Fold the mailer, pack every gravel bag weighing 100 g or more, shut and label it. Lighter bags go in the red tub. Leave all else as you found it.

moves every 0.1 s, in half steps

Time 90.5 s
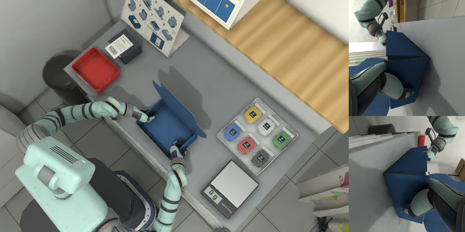C571 R499871338553571547440492580003t507530602i516545602m504547604e470874241 L463870378552571548427508567004t509471603i514456603m501454605e357866372

R498518500 L499520504
R500524500t509526488m500492496 L497526503
R500528500 L499530504
R500532500 L499534504
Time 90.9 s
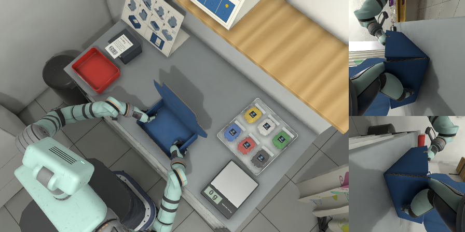C571 R499872338552572545441492581003t506530603i516545602m504547604e470874241 L463871378550572547426508567004t508471603i514456603m501454605e358865372

R502498502500500500500 L502498502500500500500
R502498502500500500500 L502500502500500500500
Rt509524488i501490495
Rt509525488
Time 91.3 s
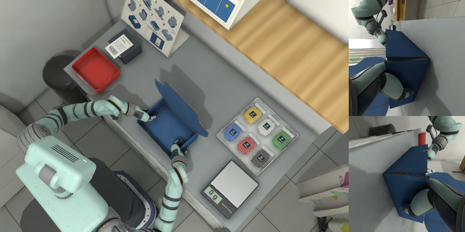C571 R500872338552575542443493582003t507531602i517546602m504548604e472874243 L464872378547575547425506566004t507470603i514455603m501453605e359865374

L498500498
hold
R497500497507496495500 L498500498504504493500
R495500497508494493500 L497498497504506489500
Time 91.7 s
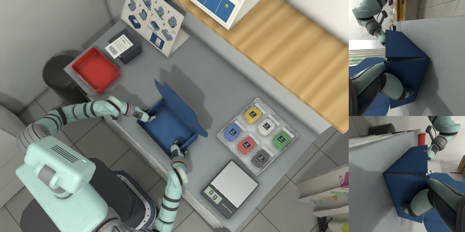C571 R500871338552573544442492581003t507531603i518545602m504548604e471874242 L464871378549573547426507566004t508471603i514455603m501454605e358865373

R495500497508492493500 L496498499504506489500
R497500497509492496500 L496500499504506489500
R497502497507494497500
hold
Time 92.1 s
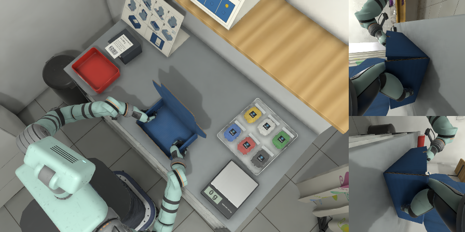C571 R499870338553570548440492580003t507531603i518545602m504547604e471874240 L463870378552570548427508568004t508471603i514455603m501454605e357865372

hold
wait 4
R498506500
R498512500 L498510500
R498518500 L498518500
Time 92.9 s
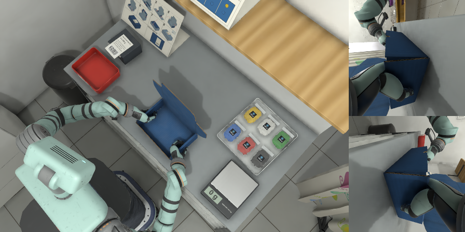C571 R499871338553570547440492580003t507530603i518545602m504547604e471874240 L463871378552570548427508567004t508471603i514455603m501454605e357865372

R498524498 L498524502
R498530498 L498528502
R498532498 L498532502
R498532498 L498534500
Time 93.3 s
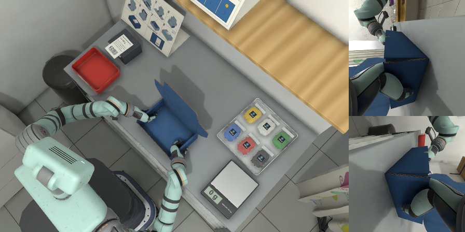C571 R499872338552573545442492581003t506531602i518545602m504548605e471874241 L463872378550573547426508566004t507471603i514455603m501454605e358865373

R502500502500500500500 L502500502500500500500
hold
R500498502
hold
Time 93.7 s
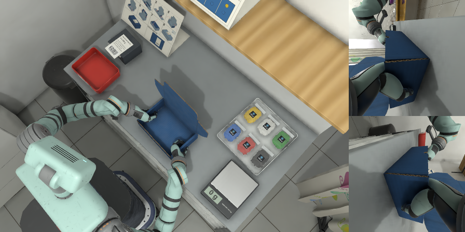C571 R500872338552574543443493582003t506531602i518546602m504548605e472874242 L463872378548574547425507566004t507470603i514455603m501453606e359865374

L498498498
R498502500t508521491i499492497m500492496 L498500498t508475489i503511495m503510495
R498506500t508516494i499495498m500494497 L498506498t507480492i503508497m503509496
R498510500t507513495i499497499m500495497 L498510498t506483494i502506498m502508497
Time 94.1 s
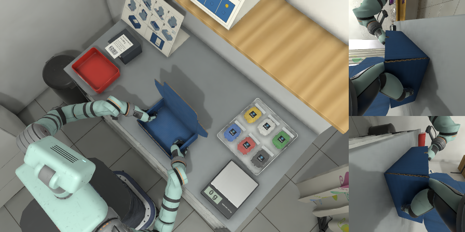C571 R500872338552574544442492581004t506531602i518546603m504548605e471874241 L463872378549573547425507566004t508470603i518455603m504453606e358865373

R498512498t506511496i499499499m499496498 L498514498t505486495i499504498m501507497
R498516498t506509497i499500500 L500518498t506487496i499503499m500506497
R498518500t507508498m500496499 L500518498t506488496i500502499
R500518500i500501500 L500520500
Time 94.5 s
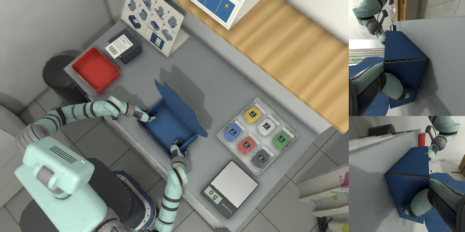C571 R499872338551575543443493582006t506529603i517547603m504548605e472874242 L463872378548574547425507566005t507471603i517455603m503453606e358865373

R500518500t508508498m500497498 L500522500t506489497i500501499
R500520500t507508498m500497498 Lm500505498
Rm500498499 Lt507490498
Rt506507498 Li500501500
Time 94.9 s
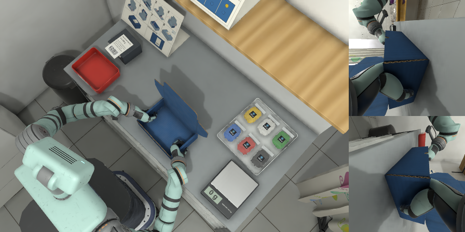C571 R499873338551575542443493582006t508529603i517548603m504548605e472874242 L463872378547575546425507566006t507472604i517455603m503453606e359865373

hold
Ri500501501
Lm501504498
hold
hold
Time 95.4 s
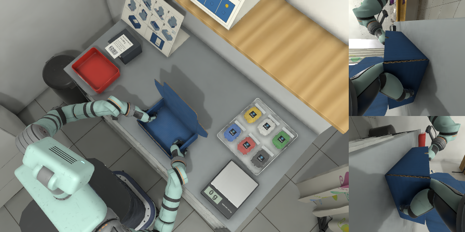C571 R499873338550575542443493582007t509529603i517549604m504548605e472874242 L463872378547575546425507566006t507472604i518455603m503453606e359865374

R502520498 L500522500
R502524498 L500524500
R502526500t504508498i500499499m500496499
hold
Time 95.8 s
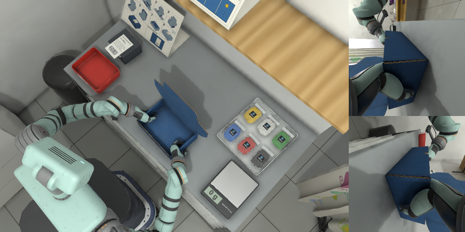C571 R499873338550576542443493582007t509529603i517549604m504548605e472874242 L463873378547575546425507565006t507472604i518455603m503454605e359865373

Ri500499500
Rm500497499
hold
hold
R506520501510496490500t502504499m500499499 L502518502506504489500t503495499m500502499
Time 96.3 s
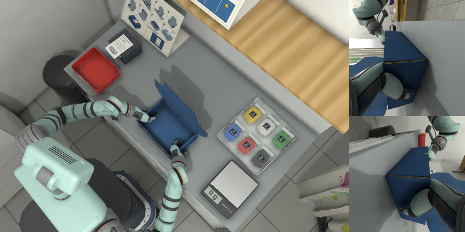C571 R499873338550576542443493582007t509528603i517548604m503548605e472874242 L463873378547575546425507566006t507472604i518455603m503454605e359865374

R506514501511494488500t501500500m501500500 L503514505509504488500t499500500i500501500m500501500
R507512504513494488500t500499500i500501500m500501500 L503512505509506488500t500501500i500499500m500499500
R507508504512494490500t500498500i500502500m500502500 L505510507509506488500t500501500i500498500m500498500
R508506502512494490500t499498500i500503500m500503500 L505506507509506488500t500502500i500497500m500497500
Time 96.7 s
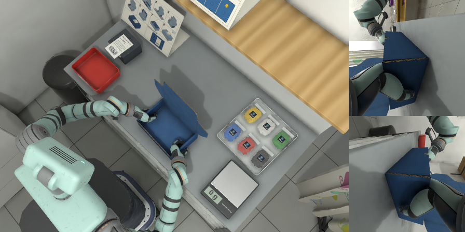C571 R499872339551573545441492580010t509526603i517549604m504549605e473874241 L464872378550573547426508567009t508475604i518454603m503452606e358865374

R507500504512494490500t499498500i500504500m500503500 L503502507507506487500t500502500i500496501m500496500
R506492501t501491500i500511501m500512500e491500492 L503494505t502508500i500489502m500489500
R504476501t502486501i500517502m500514500e500496500 L503478505t504512500i500483502m500485500
R502438500t503481501i500521502m500518501e524486513 L502442502t504516500i500479501m500481500
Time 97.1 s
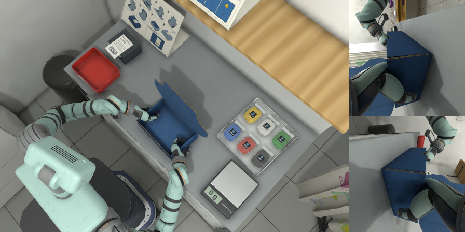C571 R501868340553570549439491579033t510516604i518562605m504561605e473873241 L465868379554570548428509569031t510483605i518440605m503440606e357864374

R498404498t502480501i500521501m500518501e547476527 L496410499t503517500i500479500m500484500
R504394489498498502500t502481500i500518500m500520500e569462531 L479406504500500500500t502518500i500480500m500482500
R512396482492496507500e586444529 L461416510495498503500t501514500i500487500m500485499
R522400472485494511500e601424518 L438440521492494507500i500492500e462458535
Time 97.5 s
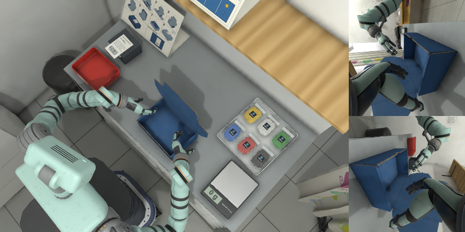C571 R502845337550573547437492577075t512496604i518584606m504582605e487865247 L459849381553571547427510568072t512503605i518418606m503419605e358856384

R531402462481494514500t500498500e607404505 L418460529492492509500e435460527
R534404458478492516500e604392494 L409470532490494510500m500498500e420456521
R534404456478492518500e588384488 L409472532490494510500e415450514
R536404457478494518500e573380485 L409472533490492510500e415448506
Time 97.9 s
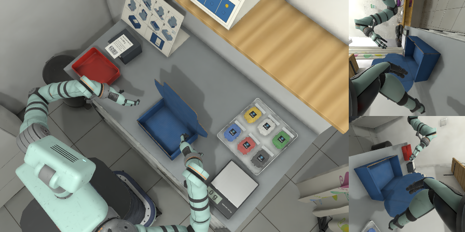C571 R509825328538585537434497575077t512495605i518584606m504584605e510842246 L439842388545577544423509563077t512505605i518416606m503416605e342846388

R533410460478494516500e555386483 L409472533489492512500e416448498
R520444474487496512500e529430490 L409472533491492512500e421448489
R506480489e509480498 L409472533492492510500e424452482
Re501500504 L409474533490492510500e431458477
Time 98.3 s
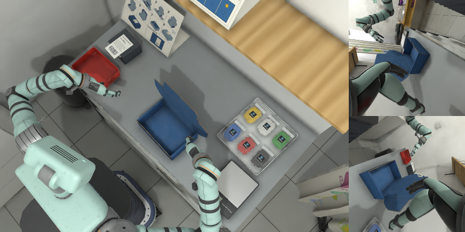C571 R513815323531590531432498573076t512495605i518584606m504584605e517826243 L421837395538583542419507559077t512505605i518416606m503416605e323835386

L408472535489492512500e438462472
L408472535489492512500e447468470
L409472533489492512500
L409472532491492512500
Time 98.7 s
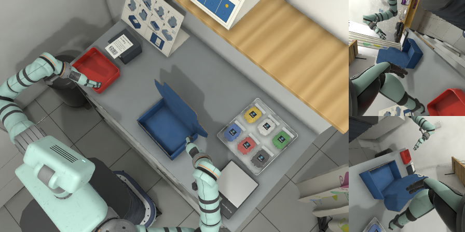C571 R513815323531590531432498573076t512495605i518584606m504584605e517826243 L399831403528589536416505553077t512505605i518416606m503416605e311828379

R500498498 L409472533491492512500
L409472533489492512500
L414472530492494510500
L447482519494496507500
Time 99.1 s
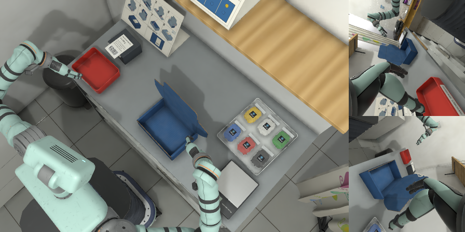C571 R513815323531590531432498573076t512495605i518584606m504584605e517826243 L380825410521593532413503549077t512505605i518416606m503416605e303821373

L480492506
hold
hold
hold
hold
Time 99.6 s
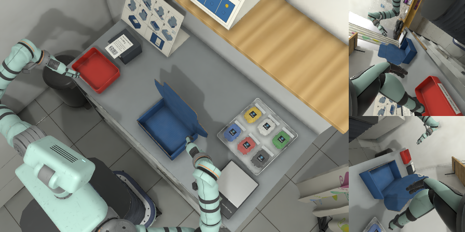C571 R513815323531590531432498573076t512495605i518584606m504584605e517826243 L379825410519593531413502549077t512505605i518416606m503416605e302820373

R499498496 L498498498
R499498494
L498498498
hold
R500498498
